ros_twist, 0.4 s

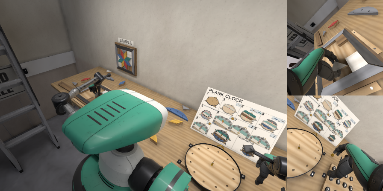R 399 -426 181, 0 0 -100, 100 2 0, 65, tips 15 7 125, 24 87 125, 6 87 125, -10 40 66, -22 40 59. L 414 705 46, 1 -2 -100, 0 -100 2, 27, tips 15 -23 124, 24 -65 125, 6 -67 125, -10 -43 56, -22 -42 51. Base. Camera -143 -274 764, 63 53 -57, 65 -76 2

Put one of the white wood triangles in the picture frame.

right_twist: {linear: {x: 0.000, y: 0.000, z: 0.000}, angular: {x: 0.00, y: 0.00, z: 0.00}}
right_gripper: {position: 0.065}
right_thumb: {thumb_x: 0.000, thumb_y: 0.000, thumb_z: 0.000}
right_index: {index_x: 0.000, index_y: 0.000, index_z: 0.000}
right_middle: {middle_x: 0.000, middle_y: 0.000, middle_z: 0.000}
right_ring: {ring_x: 0.000, ring_y: 0.000, ring_z: 0.000}
right_little: {little_x: 0.000, little_y: 0.000, little_z: 0.000}
left_twist: {linear: {x: 0.001, y: 0.001, z: -0.037}, angular: {x: 0.00, y: 0.00, z: 0.00}}
left_gripper: {position: 0.013}
left_thumb: {thumb_x: 0.000, thumb_y: 0.000, thumb_z: 0.000}
left_index: {index_x: 0.000, index_y: 0.000, index_z: 0.000}
left_middle: {middle_x: 0.000, middle_y: 0.000, middle_z: 0.000}
left_ring: {ring_x: 0.000, ring_y: 0.000, ring_z: 0.000}
left_little: {little_x: 0.000, little_y: 0.000, little_z: 0.000}
cmd_vel: {linear: {x: 0.000, y: 0.000}, angular: {z: 0.000}}
